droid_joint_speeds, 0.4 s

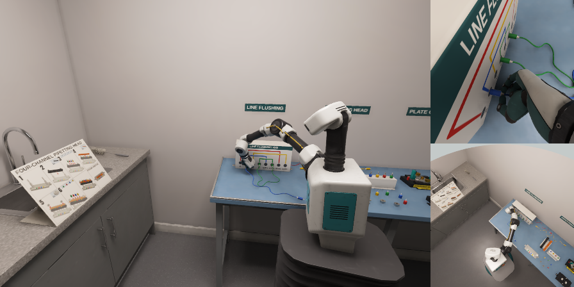R joints -50 126 60 -67 62 -2, 425 -656 36, 38 -46 -80, -92 -8 -39, 0, tips 16 38 105, 20 54 107, 7 45 63, -10 43 56, -22 42 51. Torso joints 275. Base. Camera 229 795 746, 27 -90 -34, -96 -28 0

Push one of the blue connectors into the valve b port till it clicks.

[0.06, 0.01, 0.11, -0.07, 0.01, 0.10, 1.00, 0.000, 0.000, 0.000, 0.000, 0.000, 0.000, 0.000, 0.000, 0.000, 0.000, 0.000, 0.000, 0.000, 0.000, 0.000, 0.000, 0.000, -0.001, -0.002]
